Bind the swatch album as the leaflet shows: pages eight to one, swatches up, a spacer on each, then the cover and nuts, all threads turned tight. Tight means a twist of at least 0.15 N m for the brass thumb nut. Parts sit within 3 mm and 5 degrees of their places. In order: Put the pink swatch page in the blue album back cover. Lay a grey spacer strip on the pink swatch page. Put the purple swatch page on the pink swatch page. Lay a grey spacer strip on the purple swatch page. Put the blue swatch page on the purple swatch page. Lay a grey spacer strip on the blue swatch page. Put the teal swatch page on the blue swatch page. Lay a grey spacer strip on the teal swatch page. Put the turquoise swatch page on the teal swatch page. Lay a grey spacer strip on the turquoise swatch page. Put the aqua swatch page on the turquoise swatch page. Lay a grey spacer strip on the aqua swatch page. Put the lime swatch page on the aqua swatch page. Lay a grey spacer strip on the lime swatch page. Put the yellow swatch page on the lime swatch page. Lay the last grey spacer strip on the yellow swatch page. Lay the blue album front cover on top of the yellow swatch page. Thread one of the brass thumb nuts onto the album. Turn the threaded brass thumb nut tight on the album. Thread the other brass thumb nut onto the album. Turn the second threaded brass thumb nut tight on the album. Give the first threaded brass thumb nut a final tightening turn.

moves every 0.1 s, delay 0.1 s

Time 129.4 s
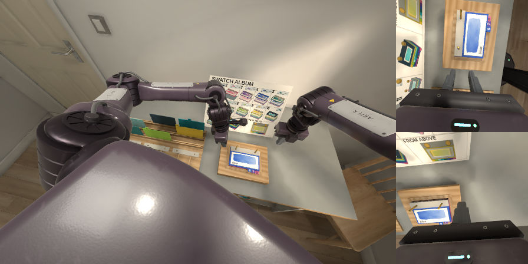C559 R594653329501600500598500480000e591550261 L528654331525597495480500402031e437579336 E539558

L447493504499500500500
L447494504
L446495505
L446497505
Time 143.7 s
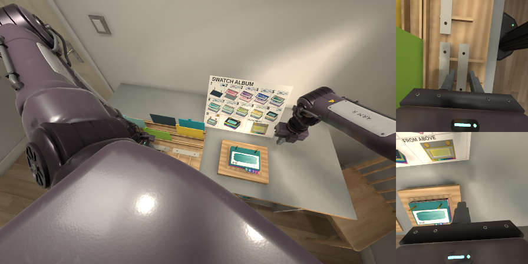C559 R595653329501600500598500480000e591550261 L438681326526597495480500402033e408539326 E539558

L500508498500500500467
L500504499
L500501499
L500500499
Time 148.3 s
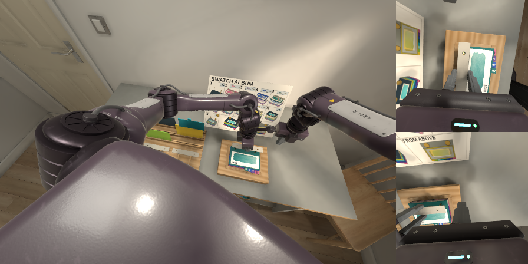C559 R594653329500600500598500480000e590550261 L561664329526597495480500402026e469589333 E539558

L500503498
L500502499
hold
hold
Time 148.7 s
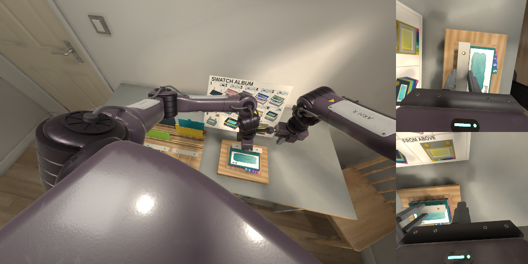C559 R594653329500600500598500480000e590550261 L561666328526597495480500402026e469590332 E539558

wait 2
L500499499500501500500
L500500499
L500506498
L500513498
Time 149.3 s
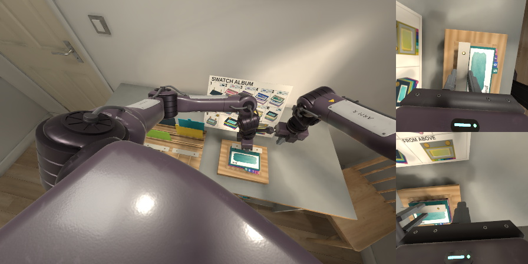C559 R594653329500600500598500480000e590550261 L561666328526596494479500402026e469590332 E539558

L500514499
L499511499500500500510
L499506499500500500508
hold
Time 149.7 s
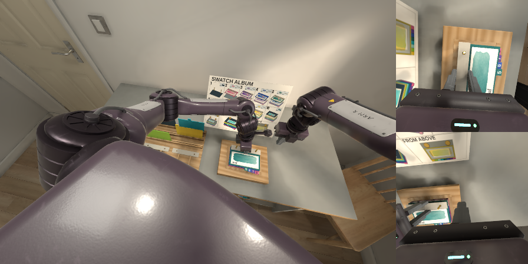C559 R594653329500600500598500480000e590550261 L561672328525597494480499402026e469592331 E539558

hold
hold
hold
hold
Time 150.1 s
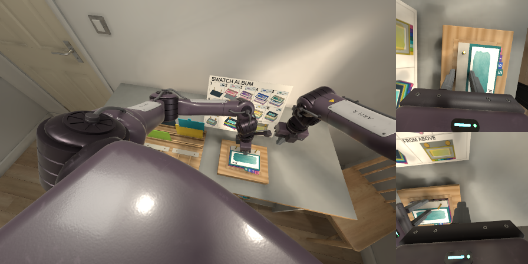C559 R594653329500600500598500480000e590550261 L561672328525597494479500402034e469592331 E539558

hold
L500487498
L498474499
L489467503501500500497
L476468507
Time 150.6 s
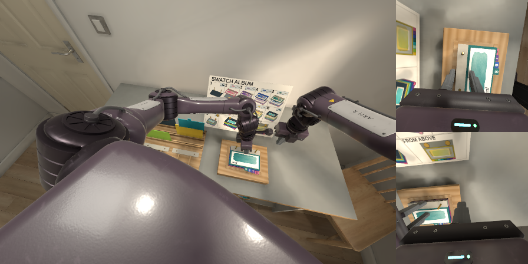C559 R594653329500600500598500480000e590550261 L560665328525597494479500402034e467589333 E539558

L463477511e468483513
L453487514499500500500e459480512
L449491515e454483507
L449492514
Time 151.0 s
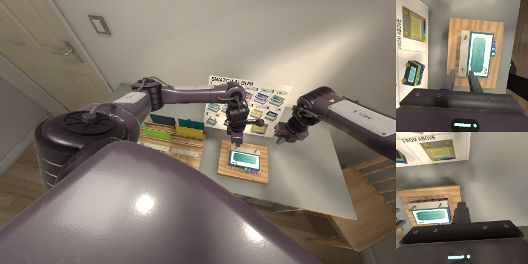C559 R594653329500600500598500480000e590550261 L543656334526597495479500402031e449582337 E539558

L450492514
L450491514
L450491515
L450492516
